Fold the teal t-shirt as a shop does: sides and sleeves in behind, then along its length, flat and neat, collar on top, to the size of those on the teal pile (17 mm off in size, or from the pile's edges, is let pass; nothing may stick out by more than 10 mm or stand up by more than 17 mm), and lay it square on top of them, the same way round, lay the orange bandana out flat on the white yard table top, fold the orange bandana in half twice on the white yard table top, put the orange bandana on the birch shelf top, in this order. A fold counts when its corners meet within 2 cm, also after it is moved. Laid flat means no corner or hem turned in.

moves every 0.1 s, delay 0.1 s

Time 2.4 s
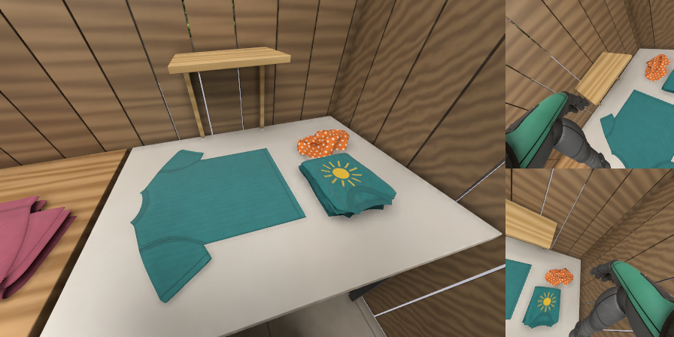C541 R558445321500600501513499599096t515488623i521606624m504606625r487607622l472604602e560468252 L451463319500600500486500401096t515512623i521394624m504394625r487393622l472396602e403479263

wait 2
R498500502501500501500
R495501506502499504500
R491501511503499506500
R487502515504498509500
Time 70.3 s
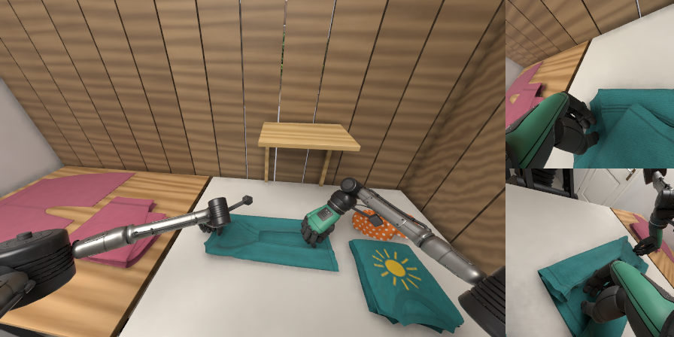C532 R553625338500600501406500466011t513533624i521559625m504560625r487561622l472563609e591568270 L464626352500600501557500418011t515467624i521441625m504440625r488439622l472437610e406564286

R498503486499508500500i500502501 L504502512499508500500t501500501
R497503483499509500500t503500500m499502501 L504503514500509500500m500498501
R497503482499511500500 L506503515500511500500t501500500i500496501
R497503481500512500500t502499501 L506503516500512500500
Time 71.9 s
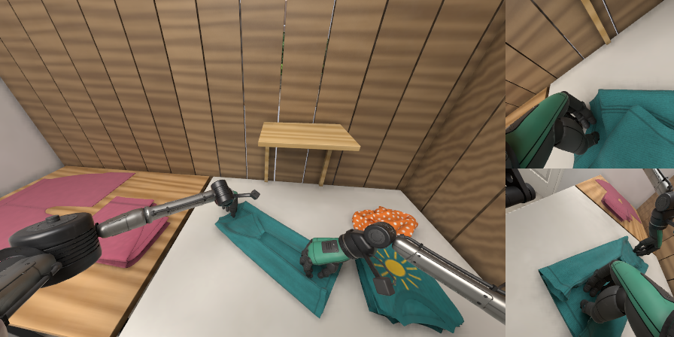C532 R544625313500600501403500523012t515534624i521561625m504561625r487561622l472563609e612571240 L477625373499600500503500400012t515467624i521440625m504440625r488439622l472437610e414562293

Lt500501501
Ri501501500
hold
R500503498499501500500 L501503500499501500500
R496503493499505500500m499501500e505496494 L506503504499505500500t499500500
R492503487500510500500 L513503508499509500500m499498500
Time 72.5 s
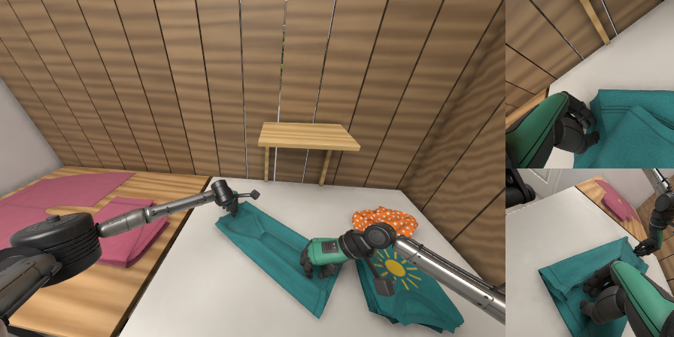C532 R544625313500600501403500524012t515533624i521560625m504560625r487561622l472563609e612571240 L478625373500600501502501400012t515467625i521440625m504440625r488439622l472437610e414562293

R489503483500512500500 L517503510500512500500
R488503483499513500500t501499501 L518503510500513500500i501497501
R487503484499513500500 L518503509500513500500
R487503485499513500500 L519503509499513500500
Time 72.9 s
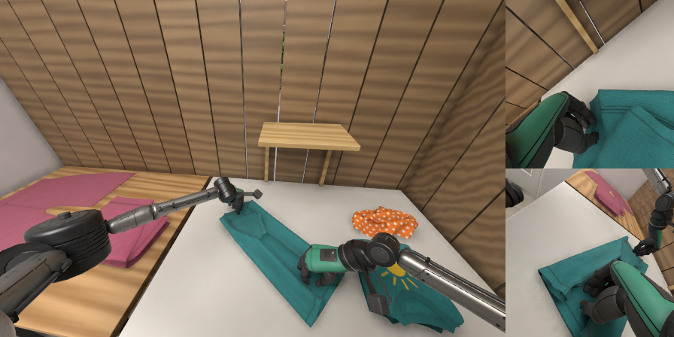C532 R540626307500600501407500538012t515533624i521560625m503560625r487561622l472563609e615570235 L483625377500600501487501401012t514466625i521440625m503439625r488439622l472437610e418561295

R486503485499512500500m501501500 L520503508499513500500m501500501
R486503486499512501500t502500500 L521503507500513500500t501501500
R485503486499513501500 L521503506500512500500
R485503487500513500500 L521503506500512500500
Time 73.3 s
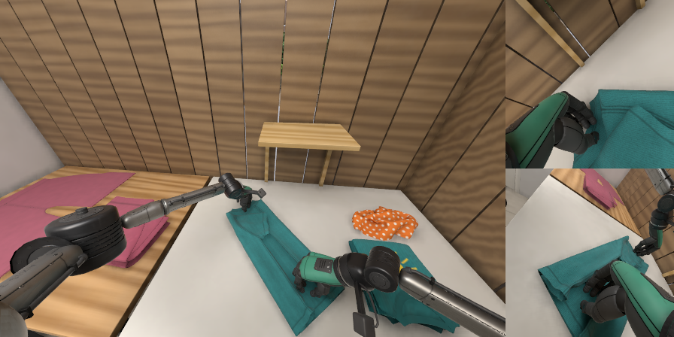C532 R535626302500600501415500553012t515533625i521560625m504561625r487561622l472563609e615570232 L491625380500600500470500405012t515466624i521440625m504440625r488439622l472437610e424561297

R485502488500513500500 L522503505500513500500
R485502489499512500500m500500501 L522503504500513500500e519497505
R484502490499512500500 L522503503499513500500
R484502491499513500500 L522503502499513500500
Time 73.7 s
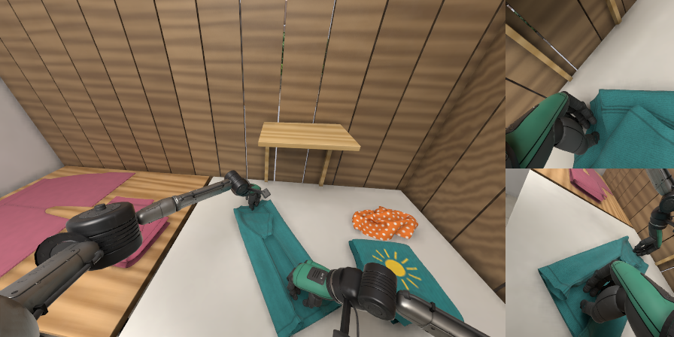C532 R529626297500600501426500567012t515534624i521561625m504561625r487561622l472563609e614574229 L500625382500600501454501411012t515467624i521440625m504440625r488439622l472437610e431560300

R484502492500513500500 L523504501500513500500i500497501m500498500
R484502492500513500500m499500500 L523504500500512500500
R484502493500513500500t501499500 L524503499500512500500i500496501
R484502494499513501500 L523503498499513500500t500499500
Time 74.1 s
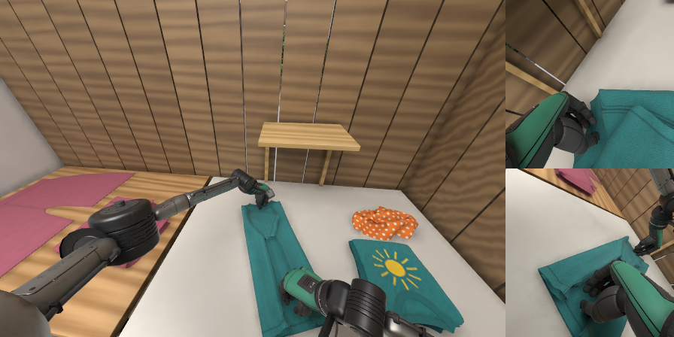C532 R523626294500600501438499579012t515533625i521561626m504560626r487561622l472563609e609581228 L509625383500600501440501420012t515467624i521441625m504439625r488439622l472437610e440560301

R485501495499512501500 L522503497499512500500
R486501496500511500500i501500500 L520504497500511500500m499499501
R488501497500509499500m501500500 L518503497500510501500
R489501498500508500500 L516503497500509501500
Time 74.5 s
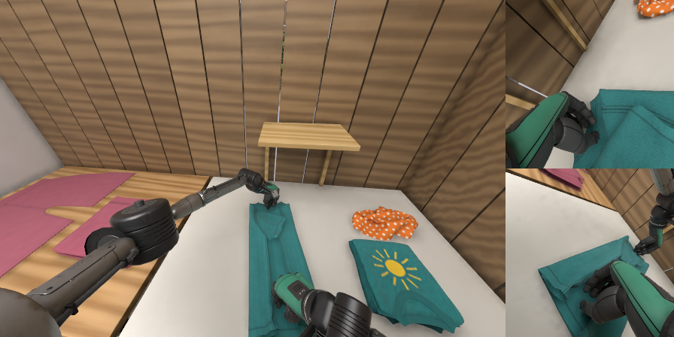C532 R517626292499600501452499588012t515533624i521561625m503560625r487561622l472563609e602588227 L517625382500600500427501431012t515466624i521440625m504439625r488439622l472437610e449560301

R491501499500507500500i499500500 L514503497499507500500t500501500
R492501499500507500500i499500500m500501500 L512503497499506500500m500500501
R494501499499505500500 L509503497500505500500
R496501500499504500500 L507503497500504500500
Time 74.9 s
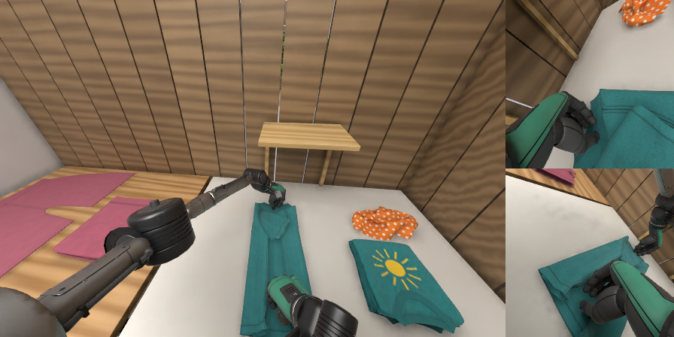C532 R513626291500600501462499592012t516533624i521560625m504560625r487561622l472563609e596592227 L523625382500600500421500439012t515467624i521440625m503440625r488439622l472437610e457559300

R498501500t500500501 L503504498m501498500
R499501500t500501500
Rt500501500
Rt500500499
